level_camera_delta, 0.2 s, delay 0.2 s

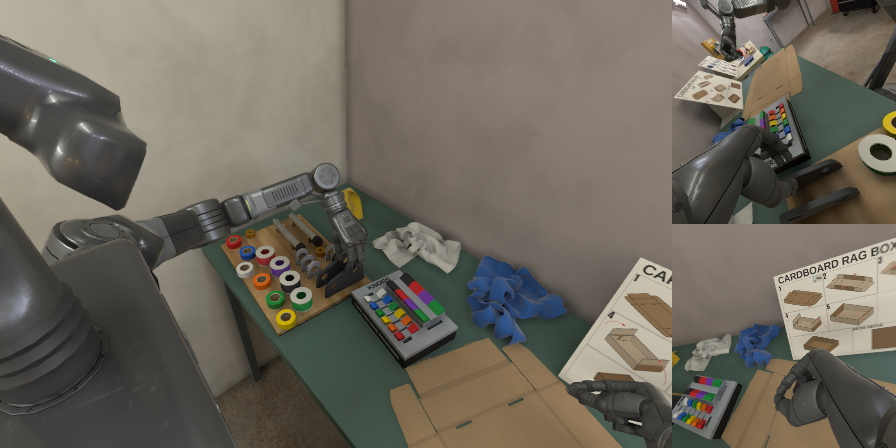R 356 532 275, -52 62 59, 84 26 47, 0, tips 16 40 122, 17 51 122, 6 44 73, -10 40 65, -21 39 58. L 9 625 675, 0 100 0, -62 0 79, 24, tips 15 -28 124, 24 -66 125, 6 -66 125, -10 -40 66, -21 -39 59. Base. Camera 741, -2 60 80, 100 3 0

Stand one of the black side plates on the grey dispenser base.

R499500500500500500503t499493502i499509502m500500502r500500502l501500501 L501513498500507500501t500500500i500500500m500500500r500500501l500500501 B500500500
